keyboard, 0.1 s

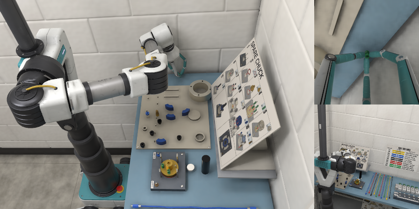R 20 1054 1087, 24 97 11, 3 -12 99, 8, tips 0 -11 199, 11 7 199, -7 4 198. Base. Camera 1073, -7 76 64, 100 9 0

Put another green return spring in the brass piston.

> a2 r8 s11 q1 x8
